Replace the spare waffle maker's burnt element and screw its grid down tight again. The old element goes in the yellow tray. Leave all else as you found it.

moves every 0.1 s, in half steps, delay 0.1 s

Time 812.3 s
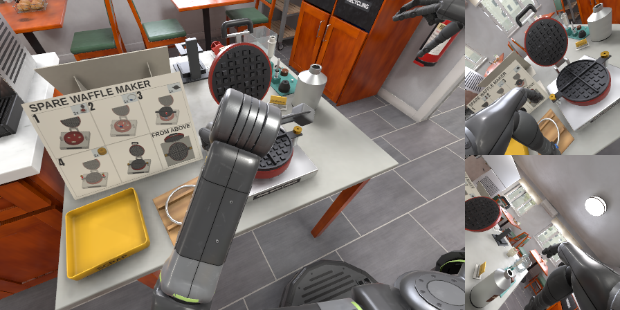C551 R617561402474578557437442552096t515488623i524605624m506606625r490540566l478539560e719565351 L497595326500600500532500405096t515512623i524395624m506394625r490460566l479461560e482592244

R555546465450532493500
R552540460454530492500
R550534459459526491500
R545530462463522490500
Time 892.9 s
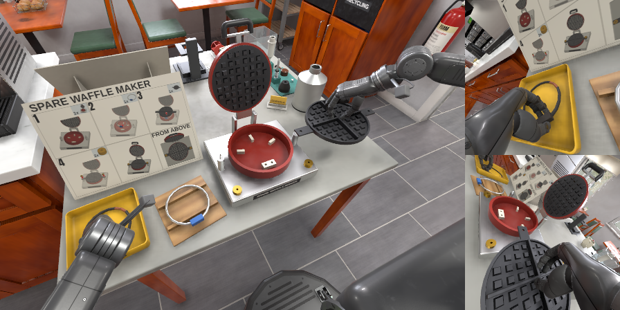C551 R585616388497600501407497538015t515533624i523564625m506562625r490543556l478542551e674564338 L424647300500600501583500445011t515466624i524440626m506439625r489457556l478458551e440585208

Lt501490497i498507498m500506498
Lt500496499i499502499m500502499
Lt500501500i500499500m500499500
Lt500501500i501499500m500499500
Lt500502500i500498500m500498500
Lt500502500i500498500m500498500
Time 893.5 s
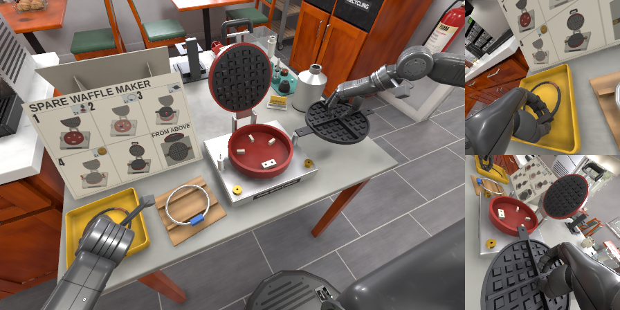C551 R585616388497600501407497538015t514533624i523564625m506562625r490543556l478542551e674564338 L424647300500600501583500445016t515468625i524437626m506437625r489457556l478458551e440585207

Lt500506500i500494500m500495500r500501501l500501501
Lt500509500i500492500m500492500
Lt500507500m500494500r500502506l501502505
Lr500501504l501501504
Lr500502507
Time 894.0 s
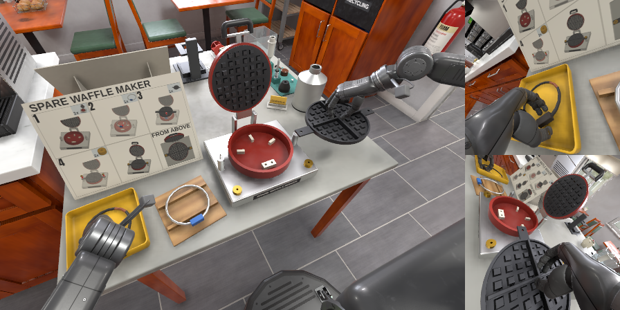C551 R585616388497600501407497538015t514533624i523564625m506562625r490543556l478542551e674564338 L424647300500600501583500445031t515476625i524430626m506430625r490459559l478460554e440585207

Ll500501505
Lr500501505
Li500501500r500500502
L501494498r500500501
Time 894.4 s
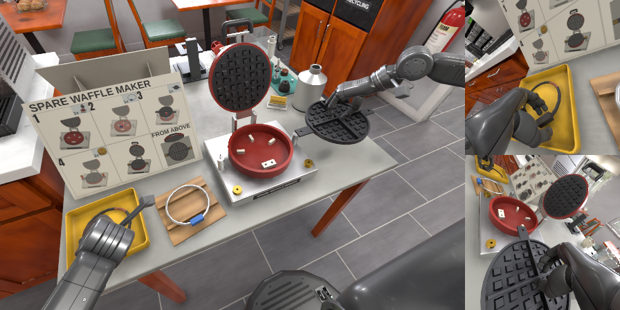C551 R585616388497600501407497538015t514533624i523564625m506562625r490543556l478542551e674564338 L424647300500600501583500445032t515476625i524429626m506430625r490460565l478461559e440585207

L502478499
L506458500500502500500
L518436503
L533426507500504500500
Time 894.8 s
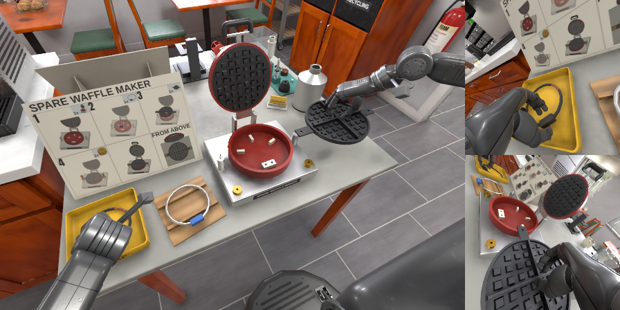C551 R585616388497600501407497538015t514533624i523564625m506562625r490543556l478542551e674564338 L425642300500600501583500444032t515477625i524430626m506430626r490460566l478461559e440585207

L562446514500512500500
L589478521500522500500
L605502526498526499500
L609508527498526499500
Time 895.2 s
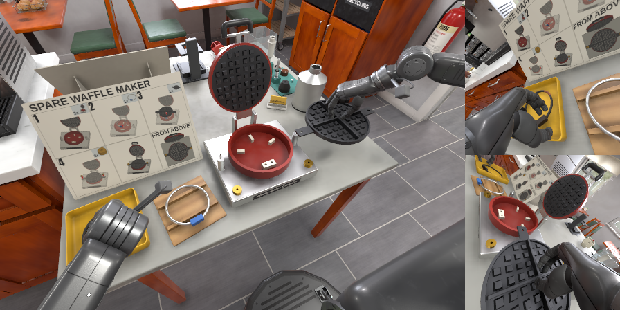C551 R585616388497600501407497538015t514533624i523564625m506562625r490543556l478542551e674564338 L438634304500600501577501436032t515477625i524430626m506430626r490460566l478461559e439584209

L609508527500526500500
L607508526500526500500
L603510525500526500500
L595510523500524500500
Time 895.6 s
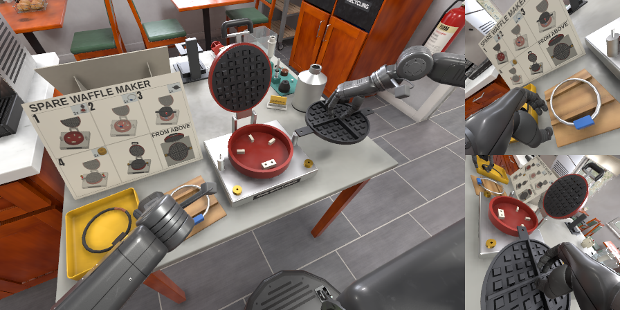C551 R585616388497600501407497538015t514533624i523564625m506562625r490543556l478542551e674564338 L459636310499600500565500424032t515477625i524430626m506430626r490460566l478461559e436579220

L578506518501518498500
L557504513501512498500
L530500506
hold
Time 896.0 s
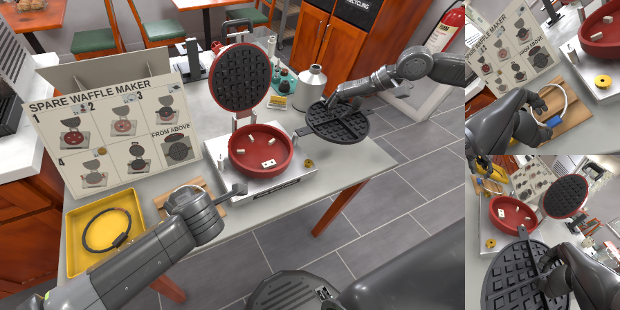C551 R585616388497600501407497538015t514533624i523564625m506562625r490543556l478542551e674564338 L474638313500600500555500417032t515477625i524430626m506430626r490460566l478461559e435575233

L501498496
L501498496500502500500
L501498498
hold
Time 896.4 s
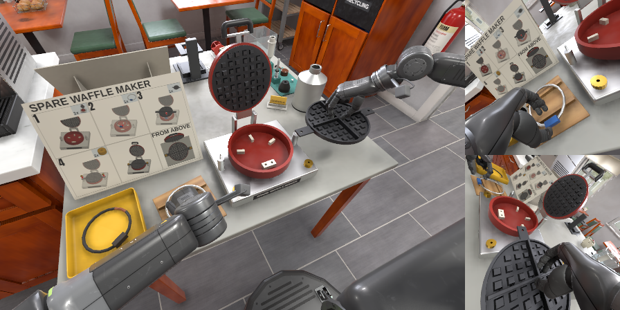C551 R585616388497600501407497538015t514533624i523564625m506562625r490543556l478542551e674564338 L474638313500600500555500416032t515477625i524430626m506430626r490460566l478461559e435575235

hold
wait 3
L499500498
hold
hold
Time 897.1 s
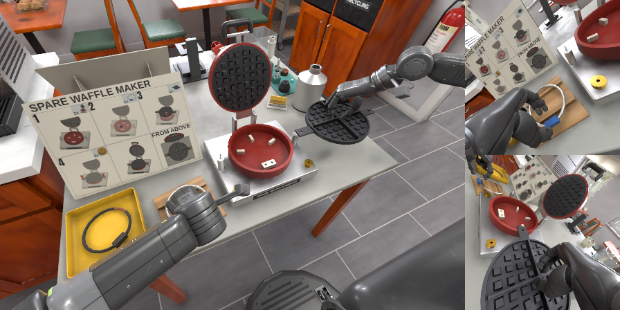C551 R585616388497600501407497538015t514533624i523564625m506562625r490543556l478542551e674564338 L474638313500600500555500416032t515477625i524430626m506430626r490460566l478461559e435575235

hold
L499508498
Rt504528488m499484491 L501520498502498501500
L501526496
L501526496
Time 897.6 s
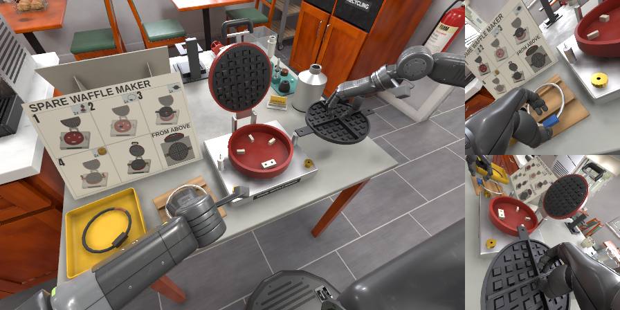C551 R585616388497600501407497538015t514533624i523564625m506562625r490543556l478542551e674564338 L474641313500600500555500417032t515477625i524430626m506430626r490460566l478461559e435576235

L499524498
L499520498
L501512498
hold
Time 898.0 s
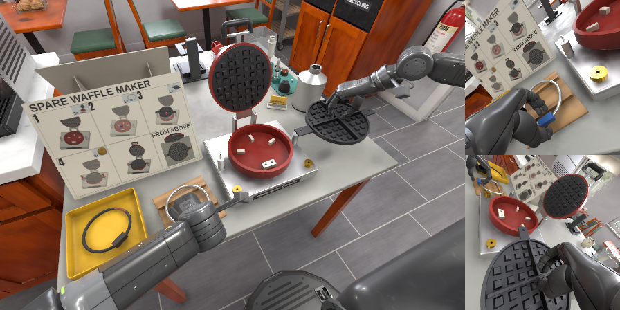C551 R585616388497600501407497538015t515533624i523564625m506562625r490543556l478542551e674564338 L474646313499600500555501417032t515477625i524430626m506430626r490460566l478461559e435578236

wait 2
Lt500494500i500507500m500505500
hold
Li500507500m500505500
Lt500495500i499507500m500506500
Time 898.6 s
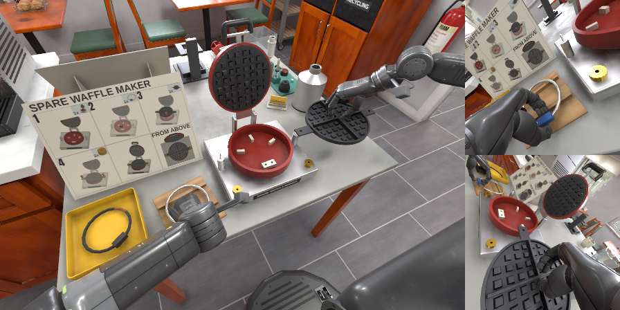C551 R585616388497600501407497538015t515533624i523564625m506562625r490543556l478542551e674564338 L474646313500600500555501417024t515473625i524435626m506433626r490460566l478461559e435578236

Lt500496500i500507500m500506500
Lt500496500i500507500m500506500
Lt500499500i500502499m500506500
Lm500506500
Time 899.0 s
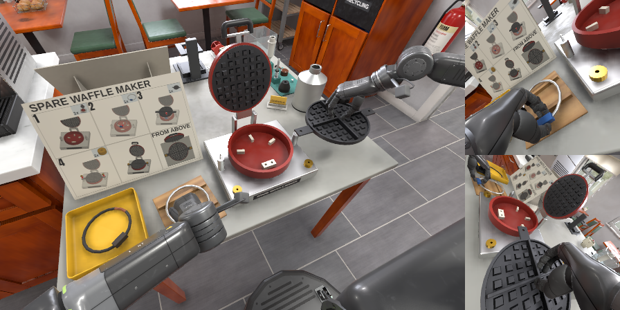C551 R585616388497600501407497538015t515533624i523564625m506562625r490543556l478542551e674564338 L474646313499600500555501417014t515469625i524441627m506440626r490460566l478461559e435578236

Lt500494498i499506498m500502498
Lt501487496i499508498m500503497r500499498l501499498
Lt502482494i498510497m499505496r500500497
Ll501499497
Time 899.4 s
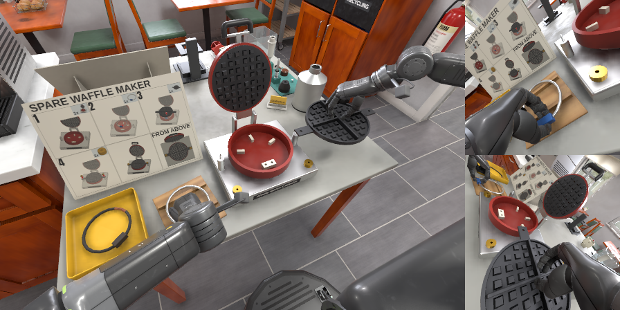C551 R585616388497600501407497538015t515533624i523564625m506562625r490543556l478542551e674564338 L474646313500600500555501417012t515469625i524443626m507441625r490460565l478461559e435578236

Lr500500497l501500497
Lt502484495r500500497
Ll500500498
Lr500500497l500500498
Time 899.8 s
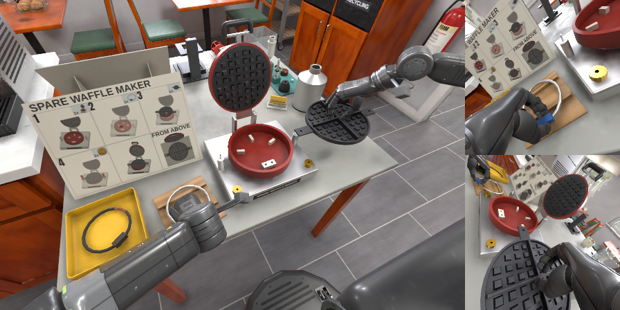C551 R585616388497600501407497538015t515533624i523564625m506562625r490543556l478542551e674564338 L474646313500600501555501417011t515468624i524443626m506441625r490460561l479460555e435578236

hold
Lr500499497l500499498
L501490498
L501478498e499486496
L501468498r500499498l500499498
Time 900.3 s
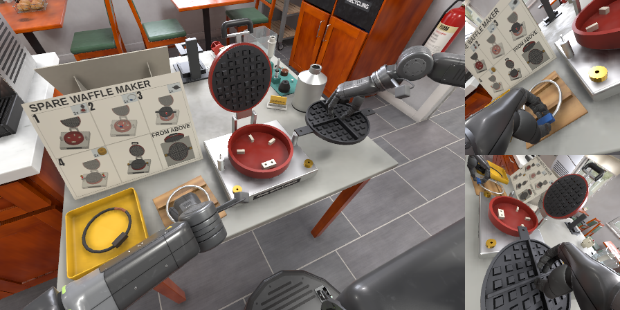C551 R585616388497600501407497538015t515533624i523564625m506562625r490543556l478542551e674564338 L474645313500600501555501417011t515468624i524443626m506441625r490459558l478459553e435578236

L499464498
L499452498
L501444498m500507497r500498499
L501446498
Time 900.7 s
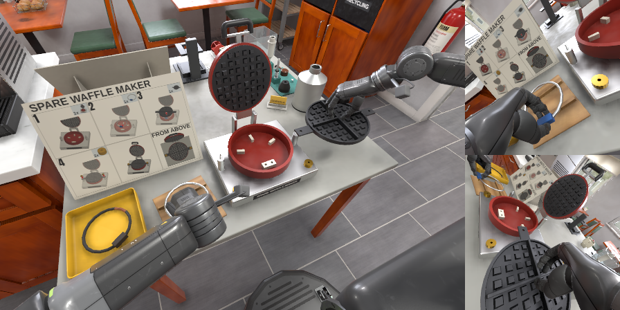C551 R585616388497600501407497538015t515533624i523564625m506562625r490543556l478542551e674564338 L474637313500600500555501417011t514468624i524443626m506441625r490458556l478459551e435575234

L501458498
Rt502528488m499485492 L501474498
hold
hold
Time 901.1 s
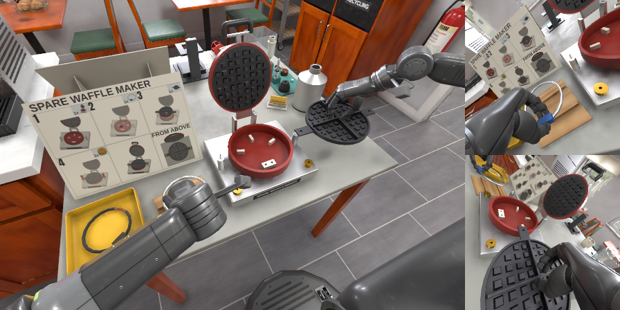C551 R585616388497600501407497538015t514533624i523564625m506562625r490543556l478542551e674564338 L474630313500600500555501417011t514468624i524443626m506441625r490457556l478459551e435573233

hold
L504480501
L509460504
L523438516e504462530
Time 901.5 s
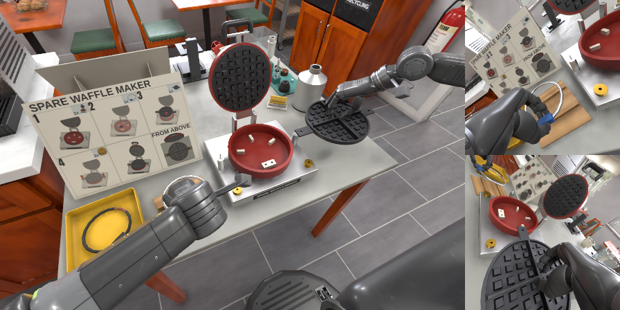C551 R585616388497600501407497538015t514533624i523564625m506562625r490543556l478542551e674564338 L474628314500600500555500417011t514468624i524443626m506441625r490457556l478459551e435573233

L540430529e510444556
L561442545502504501500e519438586
L578464558504506501500e527444609
L587484564506506502500e536454621
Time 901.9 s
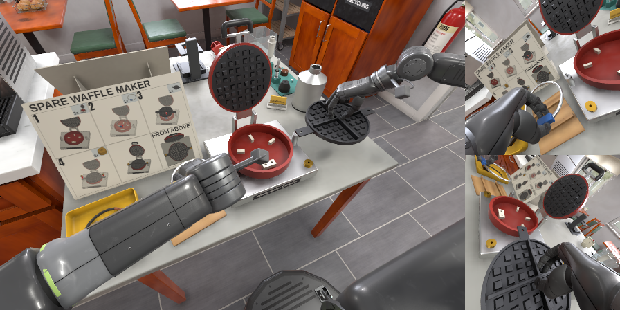C551 R585616388497600501407497538015t514533624i523564625m506562625r490543556l478542551e674564338 L483617321499600501554501416011t514468624i524443626m506441625r490457556l478459551e437563244

L588492567506506502500e545462621
L588496565506508502500e552470615
L588496565506508500500e560478609
L588496565508506500500e564482602
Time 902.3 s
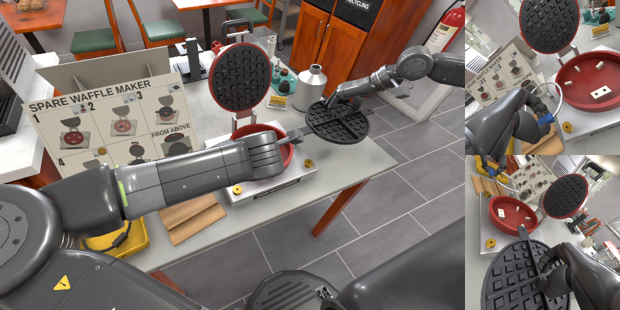C551 R585616388497600501407497538015t514533624i523564625m506562625r490543556l478542551e674564338 L501616335498600504550504414011t514468624i524443626m506441625r490457556l478459551e446555267

L587498564508506502500e566486594
L588498565506506502500e572492589
L583502561506506502500e574496580
L567524551506506500500
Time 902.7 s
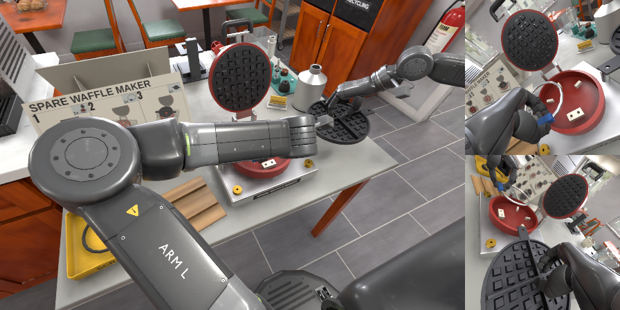C551 R585616388497600501407497538015t514533624i523564625m506562625r490543556l478542551e675564338 L519616348498600508546508412011t514468624i524443626m506441625r490457556l478459551e459552287

L547546535
L525558517
L509550504
L501526498502500501500
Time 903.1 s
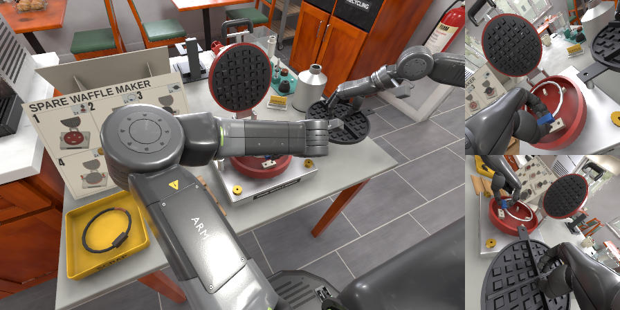C551 R585616388497600501407497538015t514533624i523564625m506562625r490543556l478542551e674564338 L528625355498600510544510411011t514468624i524443626m506441625r490457556l478459551e469556298

L499508496
hold
hold
L499498498
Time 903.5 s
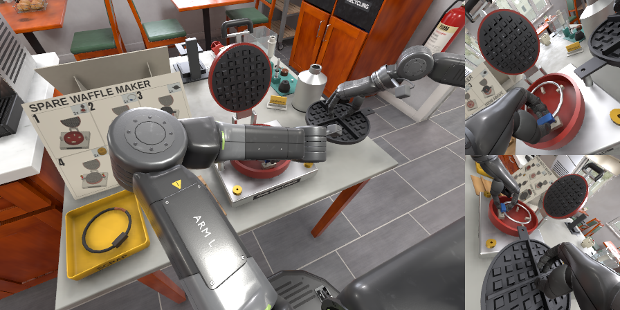C551 R585616388497600501407497538015t514533624i523564625m506562625r490543556l478542551e675564338 L528628355497599510544510411011t514468624i524443626m506441625r490457556l478459551e469559299

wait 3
L499502498
L500508500501498502500
L500512500
L501510498499498502500
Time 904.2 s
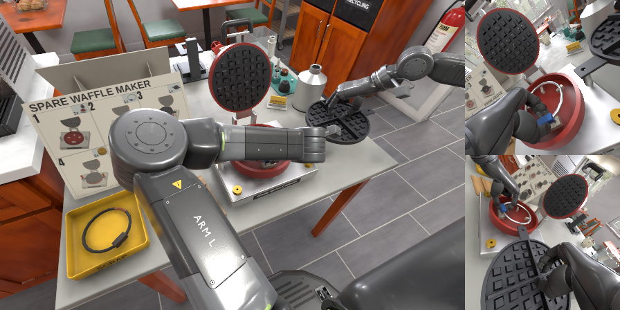C551 R585616388497600501407497538015t514533624i523564625m506562625r490543556l478542551e675564338 L528629355497599510545511411011t514468624i524443626m506441625r490457556l478459551e470559300

L499506496
Lt504485496
hold
L499496498
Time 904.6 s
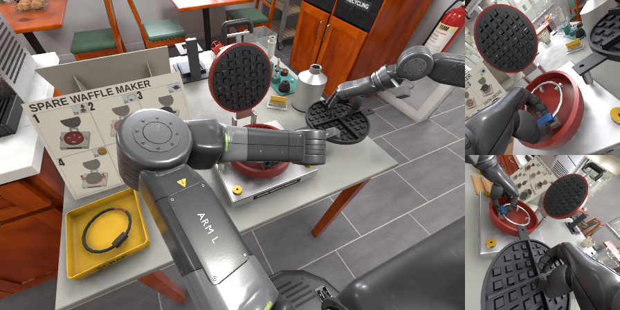C551 R585616388497600501407497538015t514533624i523564625m506562625r490543556l478542551e675564338 L528631355496599510545510412011t514468624i524443626m506441625r490457556l478459551e470560301

hold
L499500498
L499508498e501502502
L499512498e501500502
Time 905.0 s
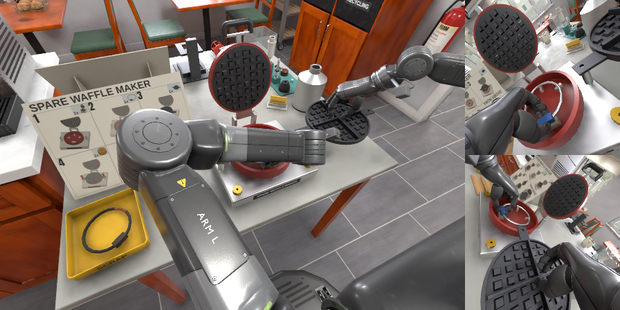C551 R585616388497600501407497538015t514533624i523564625m506562625r490543556l478542551e675564338 L528631355496599510545510412011t515468624i524442626m506441625r490457556l478459551e470560301

Le501502502
hold
hold
Lt502488497i499507498m500505498
